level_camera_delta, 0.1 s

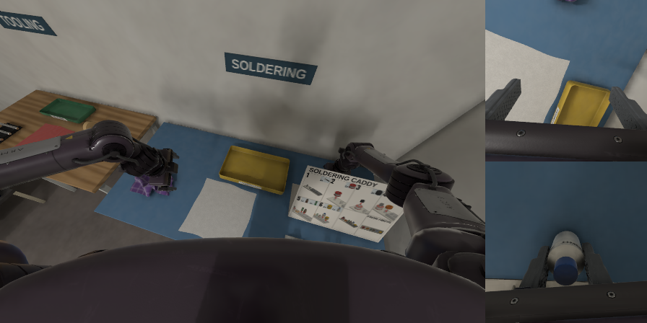R 467 792 406, 2 99 12, 99 0 -17, 39. L -258 538 293, 0 94 34, 0 -34 94, 110. Base. Head 0 57. Camera 844, 0 84 54, 100 0 0

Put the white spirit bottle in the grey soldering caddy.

R501456500504500502490 L500500500 B500500500
